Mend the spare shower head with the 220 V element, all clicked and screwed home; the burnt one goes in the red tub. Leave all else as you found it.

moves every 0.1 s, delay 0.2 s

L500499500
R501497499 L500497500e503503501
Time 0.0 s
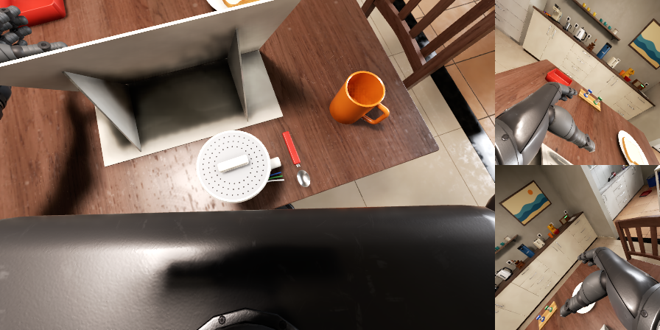C577 R533516342424532557561504579096t515488623i521606624m504606625r487607622l472604602e617546290 L409576327556531577581498441096t515512623i521394624m504394625r487393622l472396602e382589205

R501491498e499493498 L501491499e509507502
R501484498501500500500e499487496 L501484499501500500500e513507504
R500479498e499482495 L501479499e514502505
R500475498e498478494 L500475499e512497507
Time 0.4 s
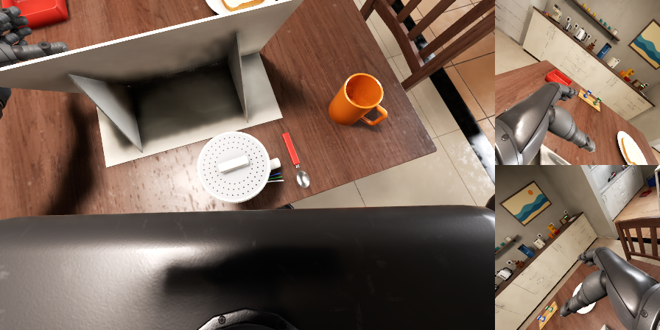C577 R533516343424532557561504579096t515488623i521606624m504606625r487607622l472604602e617547291 L409576328556530577581498441096t515512623i521394624m504394625r487393622l472396602e384592206

R500472499e498475495 L500472499e511493508
R501476500e499477494 L500475500e509491506
R501479501e500480494 L500479500e508489504
R501479501e499480494 L501480500e508488504
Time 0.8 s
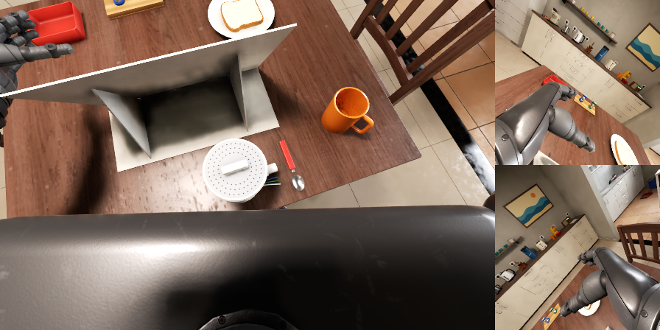C574 R532515348424531557561503579096t515488623i521606624m504606625r487607622l472604602e616548294 L409575333556530577581498441096t515512623i521394624m504394625r487393622l472396602e389602215

R500478500e499479495 L501479500e508487504
R500479500e499479495 L500478501e507486504
R500480501e500480495 L500479501e508486504
R501479501e500479495 L500479501e508486504
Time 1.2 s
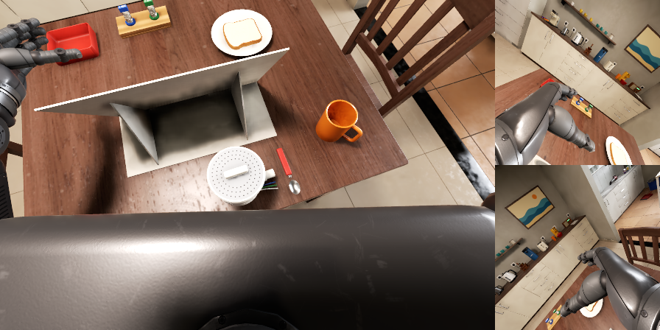C572 R532516352424531557561504579096t515488623i521606624m504606625r487607622l472604602e615549296 L409576338556530577581498441096t515512623i521394624m504394625r487393622l472396602e392607221

R501481501e500480496 L500480500e508486503
R500481501e499481496 L500481500e508486503
R500480501e499480497 L500480501e508485504
R500480501e499480497 L500480501e508485504
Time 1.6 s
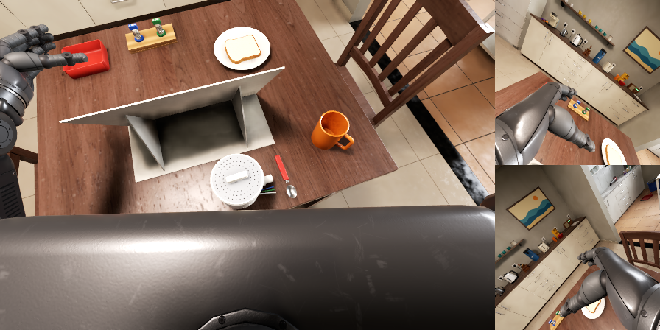C570 R532517356424531557561504579096t515488623i521606624m504606625r487607622l472604602e615550298 L409577341556530577581498441096t515512623i521394624m504394625r487393622l472396602e395610226

R501480501e499480497 L501479500e509486505
R501482501e499482498 L501482500499500500500e510487505
R501486501499500500500e500484497 L500486501e513488503
R500492501e501489497 L500492501e513492501
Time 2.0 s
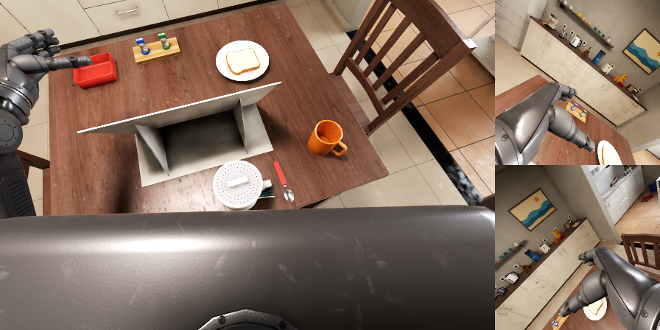C569 R532518359424531557561504579096t515488623i521606624m504606625r487607622l472604602e615551299 L409578344556530577581498441096t515512623i521394624m504394625r487393622l472396602e398613230

Le509499501
hold
hold
hold
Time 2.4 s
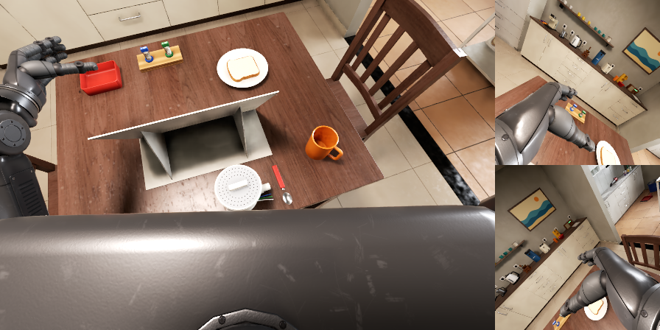C568 R532521360424532556561504579096t515488623i521606624m504606625r487607622l472604602e615551299 L409581345556531577581498441096t515512623i521394624m504394625r487393622l472396602e403615232

hold
B498500501
B492499503
B482499506
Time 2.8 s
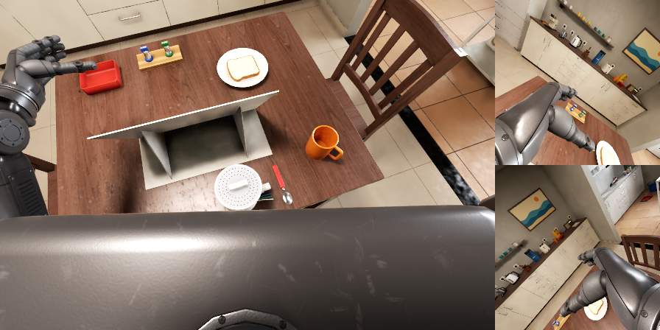C569 R532521360424532556561504579096t515488623i521606624m504606625r487607622l472604602e615551299 L409581345556531577581498441096t515512623i521394624m504394625r487393622l472396602e403616232

B471498509
B462497513
B453496516
R501498497 B447496517
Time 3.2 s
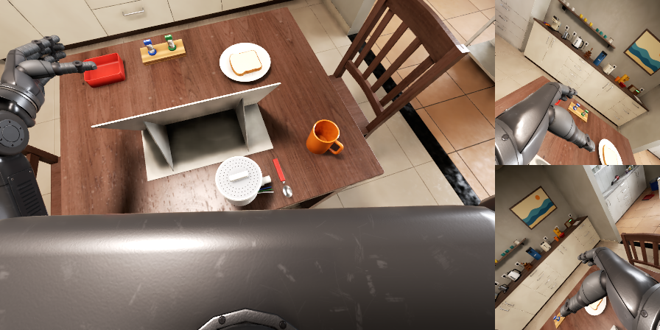C569 R532521359424532556561505579096t515488623i521606624m504606625r487607622l472604602e615551298 L409581344556531577581498441096t515512623i521394624m504394625r487393622l472396602e403615232

B442495519
B440494520
B438494521
B439495520
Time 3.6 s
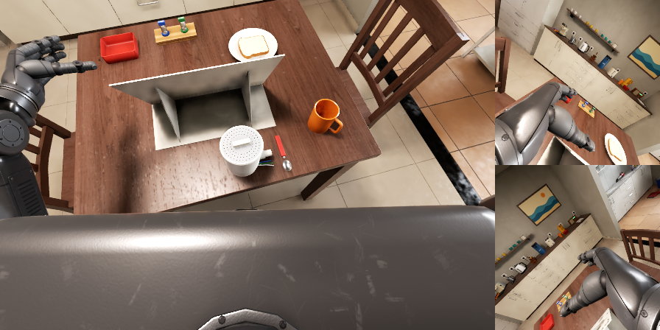C569 R532521360424532556561504579096t515488623i521606624m504606625r487607622l472604602e615551301 L409581345556531577581498441096t515512623i521394624m504394625r487393622l472396602e403616236

B441495520
B444495519
B450496517
B459497513
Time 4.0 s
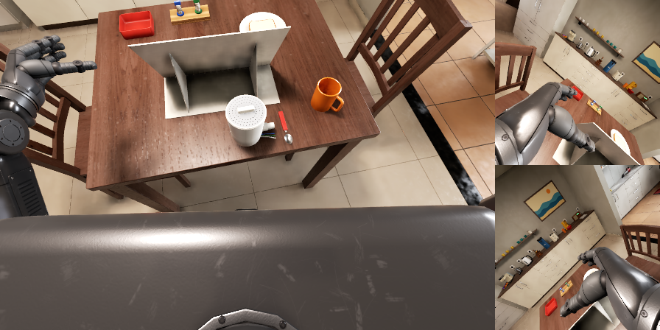C568 R532521360424532556561504579096t515488623i521606624m504606625r487607622l472604602e615551302 L409581345556531577581498441096t515512623i521394624m504394625r487393622l472396602e403616236

B466497511
B475498508
B485499505
hold
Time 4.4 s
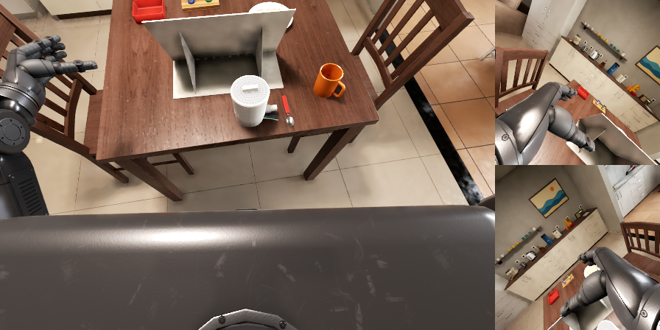C568 R532520360424532557561504579096t515488623i521606624m504606625r487607622l472604602e615551301 L409581346556530577581498441096t515512623i521394624m504394625r487393622l472396602e403616235

hold
hold
hold
hold
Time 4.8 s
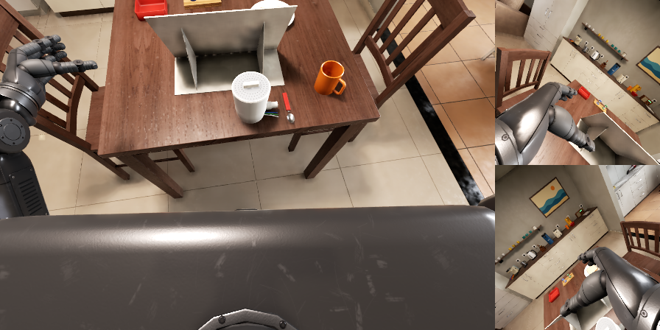C569 R532521360424532556561504579096t515488623i521606624m504606625r487607622l472604602e615551299 L409581345556531577581498441096t515512623i521394624m504394625r487393622l472396602e403616232

hold
hold
hold
hold
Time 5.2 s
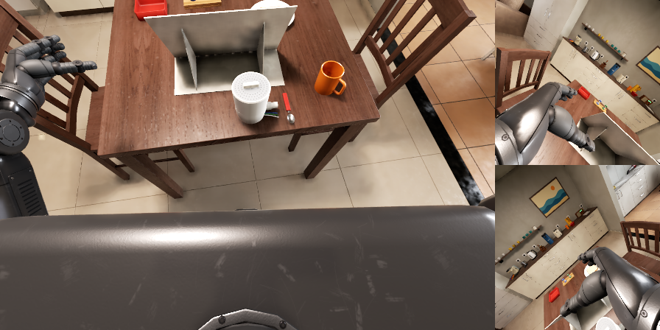C568 R532520360424532556561504579096t515488623i521606624m504606625r487607622l472604602e615551299 L409580345556531577581498441096t515512623i521394624m504394625r487393622l472396602e403616232

hold
R498500499499499501500
R493501498498497503500
R487503496497494506500e498502501
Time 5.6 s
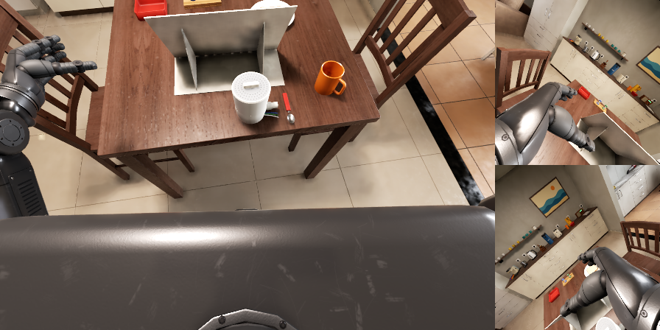C569 R532521360424532556561504579096t515488623i521606624m504606625r487607622l472604602e615551299 L409581345556531577581498441096t515512623i521394624m504394625r487393622l472396602e403616232

R481505495496491508500e499501500
R476506492493489511500e499503501
R472506489491487514500e498506502
R468505485489485517500e497506502
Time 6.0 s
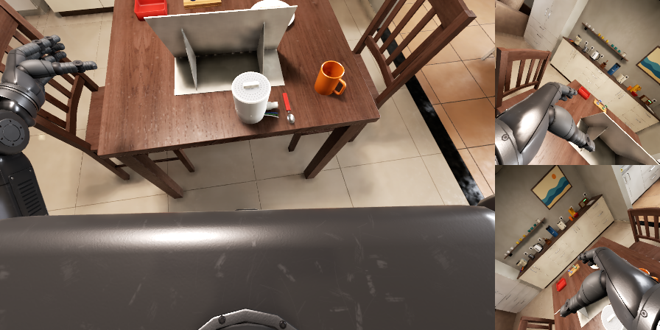C569 R527522358417528549554512584096t515488623i521606624m504606625r487607622l472604602e614552299 L409581345556531577581498441096t515512623i521394624m504394625r487393622l472396602e403616232

R466504481486483520500e496505502
R464501477483482524500e497507502
R465498474479481527500e496508502
R467493472476481529500e496508502
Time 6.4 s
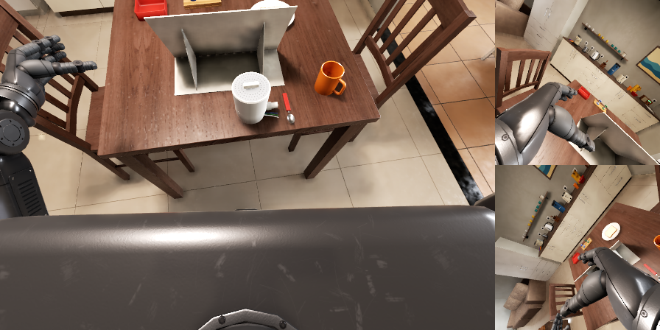C569 R513524351404512527529536588096t515488623i521606624m504606625r487607622l472604602e613554300 L409581345556531577581498441096t515512623i521394624m504394625r487393622l472396602e403616232

R471488472472481531500e494509503
R475483473468480534500e494511503
R482478477464480535500e496511502
R489474482460481537500e495512502
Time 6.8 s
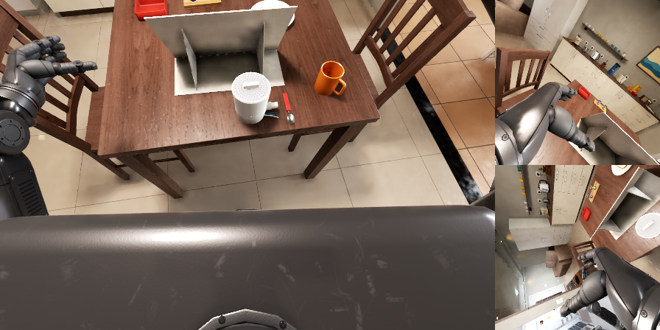C568 R497519337405470500478571567096t515488623i521606624m504606625r487607622l472604602e611558302 L409581345556531577581498441096t515512623i521394624m504394625r487393622l472396602e403616232

R496472490457482537500e494513502
R500473499455482537500e491513504
R504475509453483537500e489512505
R507481519450484537500
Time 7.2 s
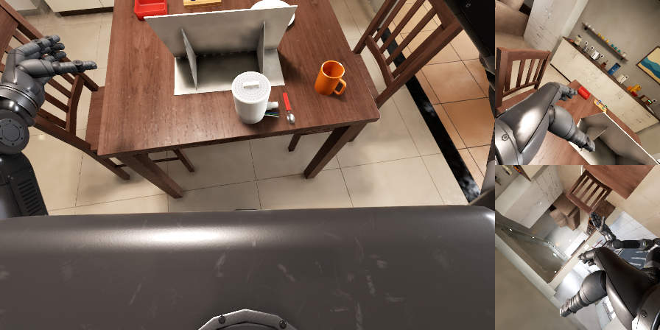C569 R494506331433426510427568509096t515488623i521606624m504606625r487607622l472604602e608562303 L409580345556531577581498441096t515512623i521394624m504394625r487393622l472396602e403616232

R509489529448485536500
R509500537446486535500
R509513543446488534500
R508526545446491533500e486513505
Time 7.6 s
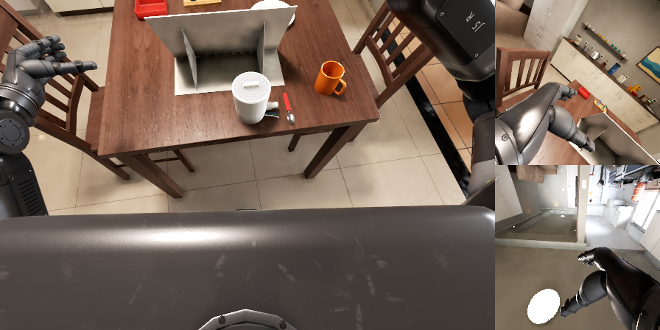C569 R497499340464422551409517463096t515488623i521606624m504606625r487607622l472604602e604567305 L409581345556531577581498441096t515512623i521394624m504394625r487393622l472396602e403616232

R506540545446494531500e489511504
R504551540448497528500e488509504
R502560533449500525500e488510504
R500567526450502523500e488510503
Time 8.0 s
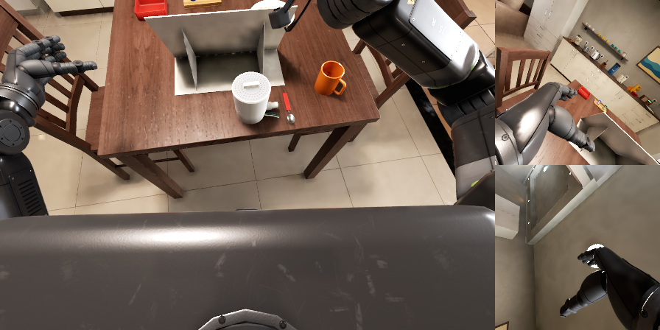C569 R501515363483478596428437472096t515488623i521606624m504606625r487607622l472604602e598572307 L409581345556531577581498441096t515512623i521394624m504394625r487393622l472396602e403616232

R498571516452505520500e488508503
R498571507455507517500e488507503
R498568498459508513500e489507503
R499565491462509510500e490507502
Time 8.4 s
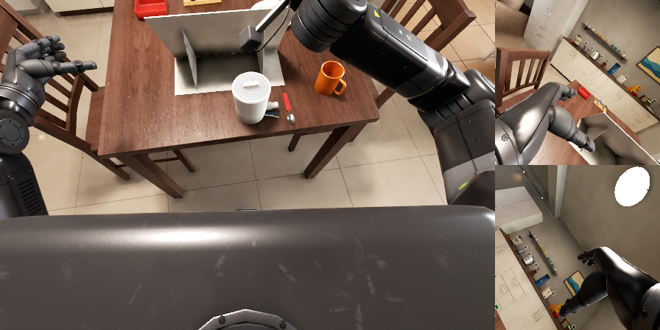C569 R501546372483542589453417531096t515488623i521606624m504606625r487607622l472604602e593576308 L409581345556531577581498441096t515512623i521394624m504394625r487393622l472396602e403616232

R500559486465509507500e490506502
R502552482469509505500e491505502
R503547479472509503500e492505502
R503538479477508501500e493504501
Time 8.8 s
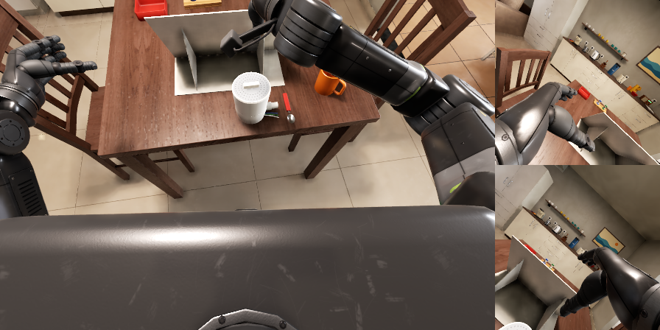C569 R500575367484581557471441576096t515488623i521606624m504606625r487607622l472604602e589579309 L409581345556531577581498441096t515512623i521394624m504394625r487393622l472396602e404615232

R503532480480507500500e493503501
R503525483484506499500e494502501
R503519486487505499500e495502501
R503512489491504499500e496501501
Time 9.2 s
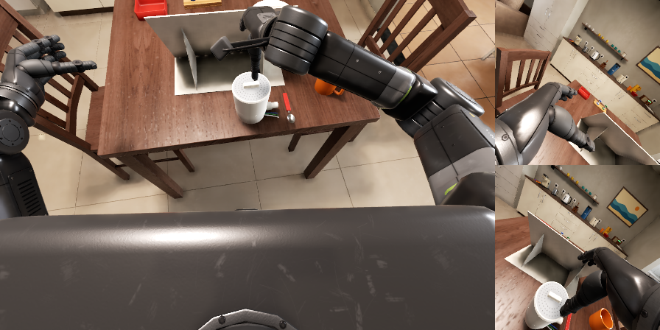C569 R501591357487595530482468593096t515488623i521606624m504606625r487607622l472604602e586581309 L409581345556531577581498441096t515512623i521394624m504394625r487393622l472396602e403615232

R503506493495502499500
hold
R501500500
hold
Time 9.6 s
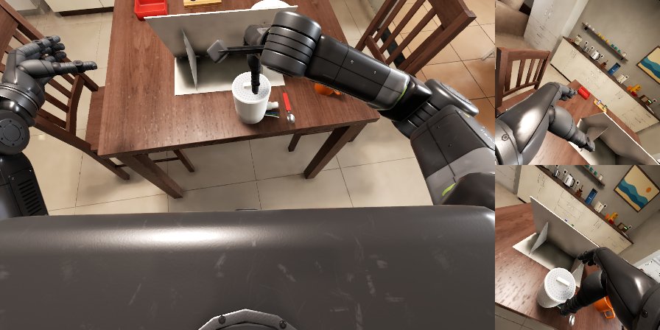C569 R502596353490598519486479597096t515488623i521606624m504606625r487607622l472604602e585582309 L409581345556531577581498441096t515512623i521394624m504394625r487393622l472396602e404616232

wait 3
R501498500
R502498500
hold
hold
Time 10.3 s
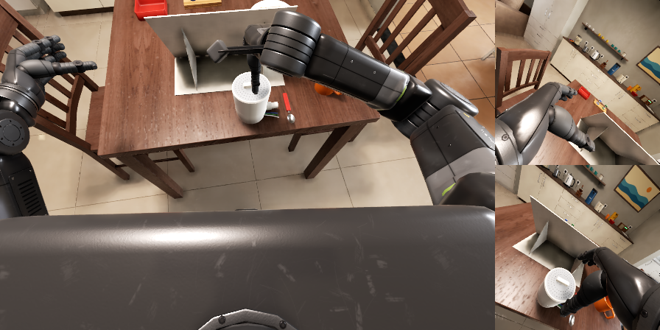C569 R502596353490598519486479597096t515488623i521606624m504606625r487607622l472604602e585582310 L409581345556531577581498441096t515512623i521394624m504394625r487393622l472396602e404616232

hold
Lt500501500i500499500
Lt500506498i500493497m500496498r500499499
Lt500514493i500484491m500489494r500492496l500496497
Lt502520487i500478485m500481487r500484490l499489492
Lt502518486m500481486r500482488l499485488
Lt499511490i500489489l498484486
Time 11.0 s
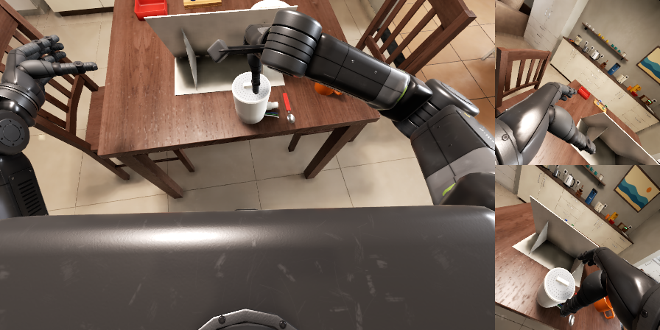C569 R503596353490598519486479597096t515488623i521606624m504606625r487607622l472604602e585582309 L409581345556531577581498441096t515515622i521392623m504392624r487393621l472396602e404616232

Lt499504495m500493494r500493494
Lt499502498r500494495
Ll499496495
R501503504499500500500t500505501i500495501m500495500r500495500l500497502 L509503500500501500500t500496504i500506505m500505504r500503503l501501501
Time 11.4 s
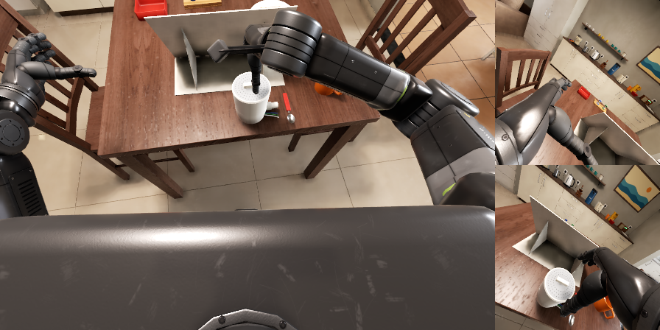C569 R503596353490598519486479597096t515488623i521606624m504606625r487607622l472604602e585582309 L409581345556531577581498441096t515536607i521371608m504371609r487373608l470379588e404616232

R500509513497500499500t500510501i500490501m500489500r500489500l500492504 L524511501500502501500i500506505r500505504
R500517522494500497500t500511501i500488501m500488500r500488500l500491505 L539518501500503501500m500505504
R499524528490500495500t500513500i500488500m500488500r500488500l501492504 L548522502500505501500t500498501m500501500
R500526524489500494500t500512500i500489500m500488500r500488500l501494503 L551524502499505501500t500493504i500504502m500502500l500499499
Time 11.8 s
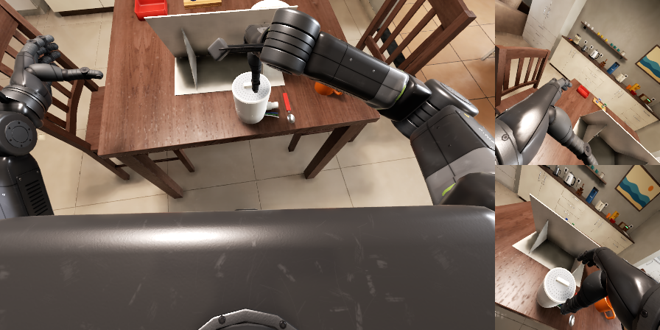C568 R502598355491598517486481597093t515493624i521600625m504601625r488602622l472601604e585582310 L413583345557531576580498440096t516533610i521374611m504373611r487373609l471379589e406617232

R500521514490500495500t500512500i500489500m500488500r500488500l501491502 L551524502499505501500t499499501i500501500m500501501
R500513505493500496500t500513500i500488500m500488500r500488500l500489502 L552524501500505501500t500497502i500503502m500501501
R500505501t500512500i500488500m500488500r500488500l500488501 L551524501500505500500t500504498i500498499m500499501e525506493
Rt500510500i500488500m500488500r500488500l500488500 L551524501499505500500t500502499e509501495
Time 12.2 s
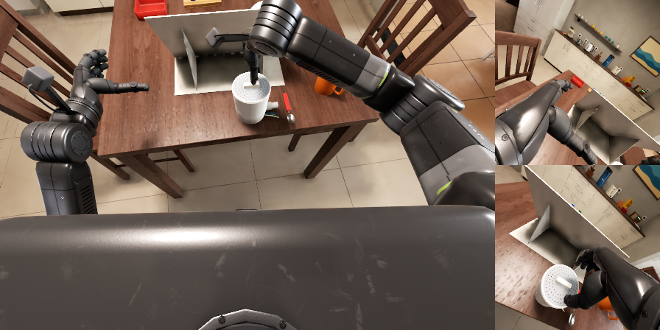C569 R502608364498600502485497599063t515508624i521585626m504586625r488586622l473591609e579582312 L434593346562532572576499435096t515528613i521378613m504376612r487375609l471380589e420623230

Rt500509500i500495500m500495500r500495500l500489500 L550525501499506501500m500500501e504500497
Rt500502500i500495500m500495500r500495500l500497500 L549528502500506501500e503501499
Rt500503500m500497500l500497500 L547532503500505501500e500501502
Rm500498500 L542534504500505501500e500501505
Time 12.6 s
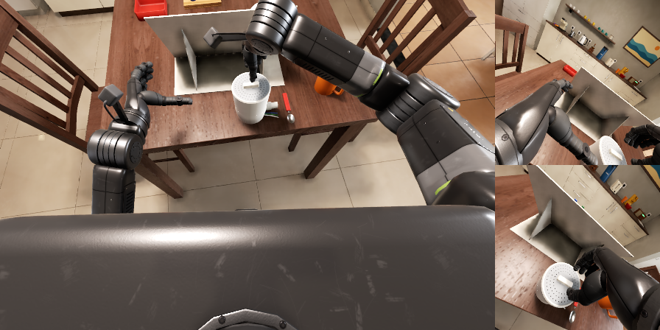C569 R502610364500600500485500599038t515520624i521572626m504573625r488573622l473577609e577582312 L453602346566533567572499430096t515531612i521377612m504375613r487375609l471379589e428624228

Rt501511498i500494499m500497499 L538539506499506501500e502501507
Rt500501500i500499500m500499500 L533544507499506501500e500501509
Ri500501500 L528547508499506501500e503501509
Rt499496501 L522547508500505501500e508502508
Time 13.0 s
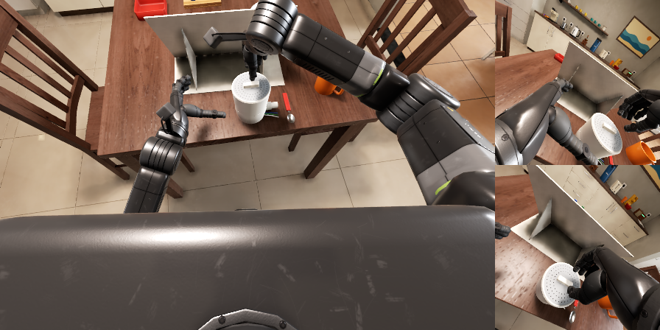C569 R502610364500600500485500599029t515525624i521568625m504570625r488570622l473572609e577582312 L474619348571535561565500424096t515531612i521376612m504376614r487375609l471379589e429625229

L516541507500504500500
L510530505499503500500
L504514502
L500504500
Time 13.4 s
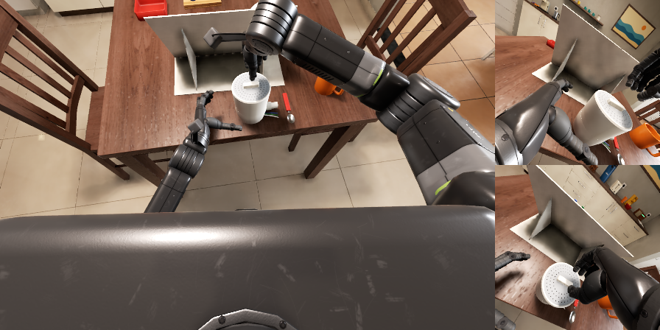C569 R502610364500600500485500599030t515524624i521569625m504569625r488570622l473572609e577582312 L484639351575535555559500419096t515531612i521376612m504376614r487375609l471379589e432626233

R500499499
hold
hold
hold
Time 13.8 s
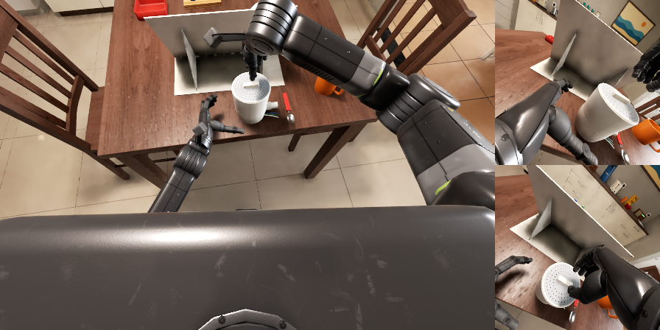C569 R502610364500600500485500599030t515524625i521569625m504569625r488570622l473572609e577582312 L485643352576536554558500419096t515531612i521376612m504376614r487375609l471379589e432626234

L500498500
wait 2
L500499499
hold
R500500500 L501500500t500498501i500501501m500503502r500503502l501502503
R500509500 L508507506t500495503i500504503m500505503r500505504l501504504
R500520501 L516515512i500504504
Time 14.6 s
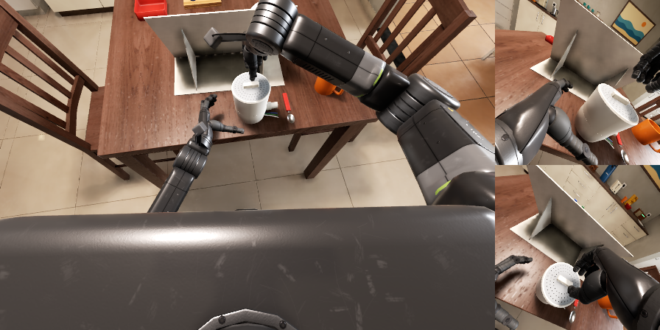C569 R502610364500600500485500599030t515524625i521569625m504569625r488570622l473572609e578582312 L485642352576536554558500419096t515531612i521376612m504376614r487375609l471379589e432626234

R501523501 L521516516i500504503
R501520501e503506496 L522514516l500501501
R500515500 L520509515t500499501i500503501m500501501
R500512499 L519505513t500502499i501500500m500500501
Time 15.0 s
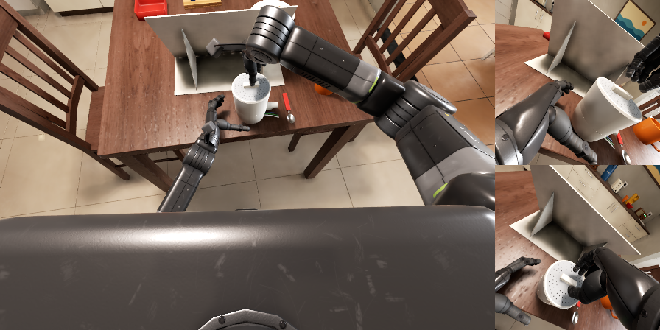C569 R502616364500600500485500599030t515524625i521569625m504569625r488570622l473572609e578585310 L491648356576536554558500419096t515526615i521380616m504380617r487380613l472383592e440627238

R500510499 L517502512t500498501i500502501e517498513
R500510500 L516501511t499500500i500499500e513498513
R500506500 L510500507t500499501e507499509
Lt500501500
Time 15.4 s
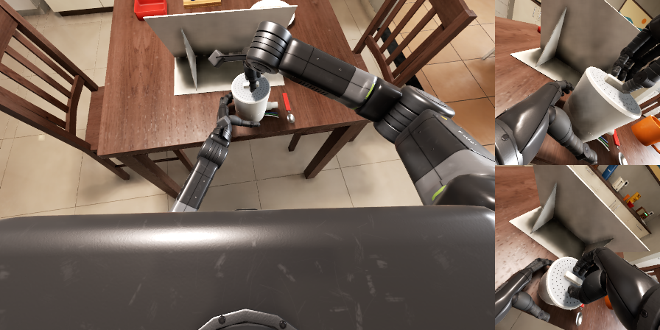C569 R502622364500600500485500599030t515524625i521569625m504569625r488570622l473572609e578586309 L499651362576536554558500419096t515526615i521382616m504381618r487380613l472384593e449626244

hold
hold
hold
hold
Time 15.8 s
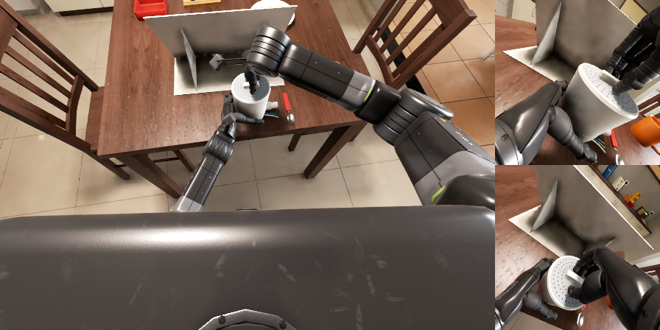C569 R502624364500600500485500599030t515524625i521569625m504569625r488570622l473572609e578587309 L501651364576536554558500419096t515525616i521381616m504381618r487380613l472384593e450626246

R499499499
R498499499
hold
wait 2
R500500499
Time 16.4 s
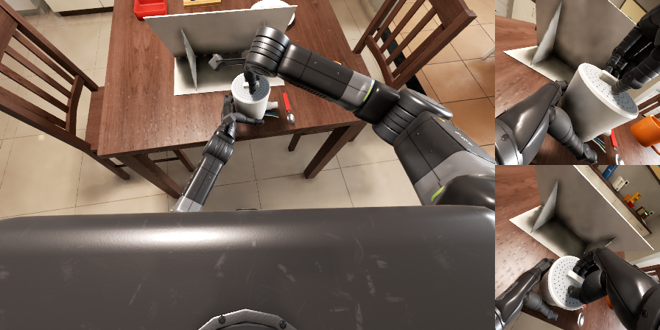C569 R502624364500600500485500599030t515524625i521569625m504569625r488570622l473572609e578587309 L501651364576536554558500419096t515525616i521381616m504381618r487380613l472384593e450626246

R500501499
R500501499
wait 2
Lt484500499i500508505m500513506
Lt484489504i501519507m500518505
Lt488479507i501519507m500518504
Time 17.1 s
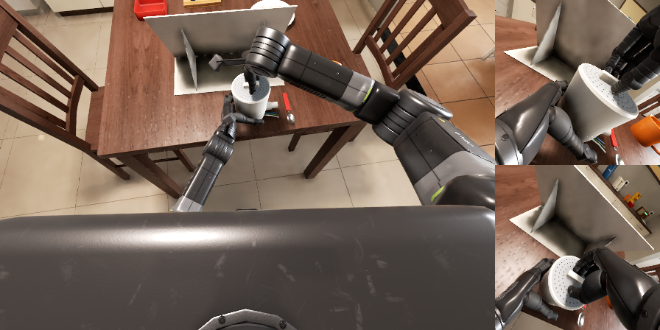C569 R502624364500600500485500599030t515524625i521569625m504569625r488570622l473572609e578587309 L501651364576536554558500419096t515525616i521381616m504381618r487380613l472384593e450626246

Lt499473507i500517505m500518503
Rt501500500 L501499499t504470505i499508504m500506503
Lt505467503i499517502m500515502
Lt505465502i499521502
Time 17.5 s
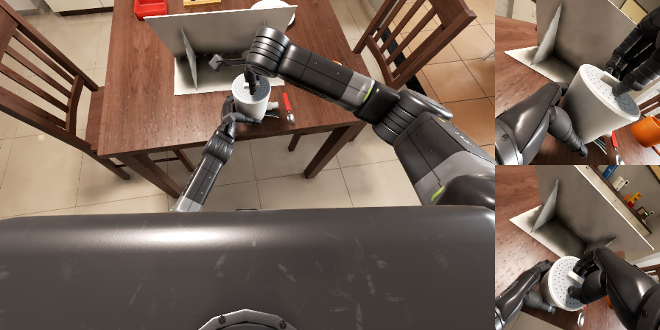C569 R502624364500600500485500599030t514524625i521569625m504569625r488570622l473572609e578587309 L501651364576536554558500419096t500512621i522396623m504397623r487380613l472384593e450626246

Rt502501500
Lt505465502m500514501
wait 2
R500501499500499500500t501506500i500495500m500495500r500495500l500495500 L501500500
R500501499500498500500 L501501500
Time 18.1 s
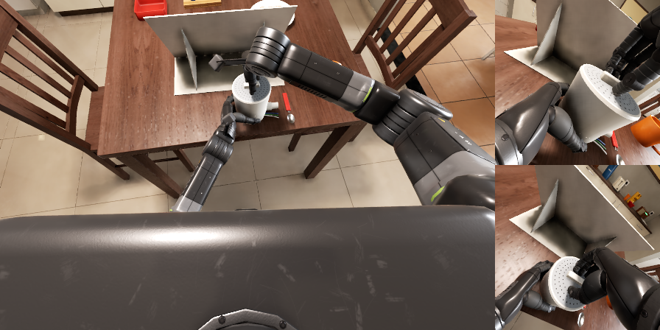C569 R502624364500600500485500599030t515524625i521569625m504569625r488570622l473572609e578587309 L501651364576536554558499419096t501508621i522396623m504397624r487380613l472384593e450626246

R500501499500497500500i500495500m500495500r500495500l500495500
Rt500507500i500494500m500495500r500495500l500495500
R501501500500498500500i500499500m500500499r500495500l500495500
R501501500500497500500t500506500r500494500l500495500
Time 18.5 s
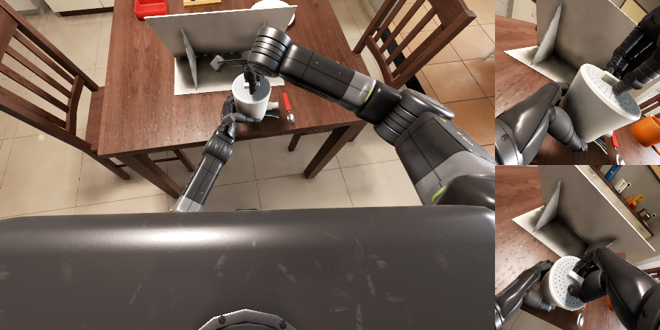C569 R502624364500600500482500598024t515527625i521565626m504565626r488565622l473567609e579587309 L501651364576536554558500419096t502508621i522396623m505397624r487380613l472384593e450626247

R501501499500497500500t500507499r500499500l500494500
R501501499500498500500t500507499l500494500
R500501499500498500500t500507499l500494500
R500501499500497500500t500505500m500501501l500494500
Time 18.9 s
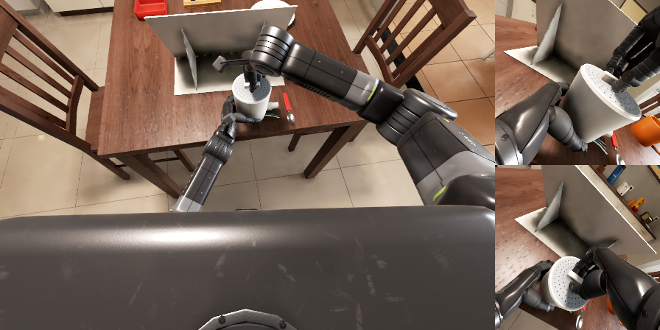C569 R502624364500600500478500598016t515534625i521565626m504565625r487562622l472560609e580587309 L501651364576536554558500419096t502508621i522396623m505397624r487380613l472384593e450626246

R500501499500492500500t500504500
R500501499500487500500t501515494i500489497m500497499r500497499l500506500
R500501500500485500500t503530484i499480493m500491497r500494498
R500500500500484500500t506541473i499472488m500487495r501493497
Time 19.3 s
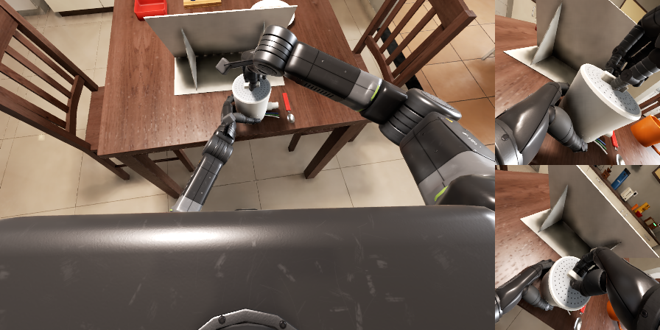C569 R502624364500600500470500595012t516539625i521566626m504566626r487562622l472554610e581587308 L501651364576536554558500419096t502508621i522396623m505397624r487380613l472384593e450626246

R500500500500484500500i499471488
R499500500500483500500i500470487r501496499l500499500
R499500499499482500500t503539475i500469487m501491496r500498500
R498500499499480500500t501539475r500498500
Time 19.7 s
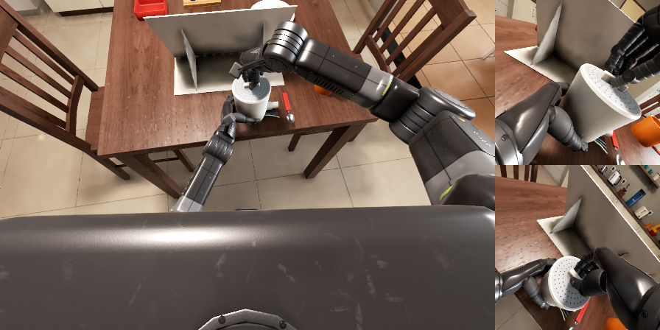C569 R502624364500600501450499586007t519542623i520566626m503561624r488556620l472561610e585585308 L501651364576536554558500419096t503508622i522395623m505397624r487380613l472384593e450626246

R498500499500478500500
R498501498500476500500t498539474i500468486m501494497r500498500
R499501498499473499500
R499501498499470499500t494538475i501470488m500497499r500501501
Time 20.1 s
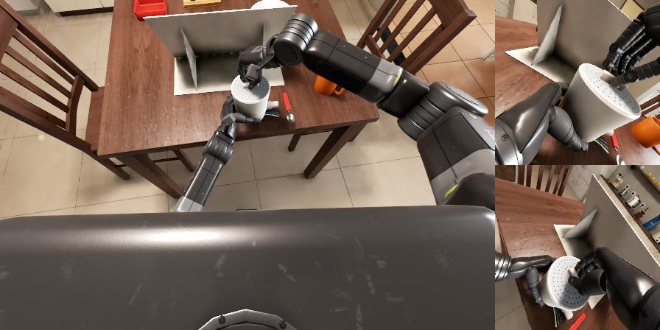C569 R502624365499600501427499568005t523542623i519567626m504558623r488554620l472560610e587582308 L501651364575536555559500419096t503508622i522395623m505397624r487380613l472384593e451626246

R498501497499465499500m500498499r499504501
R498501497499464500500t492537475i502469487r499505501
R498501498499475500500t491536477i505468487r500502501
R498501497t489534477r501497499
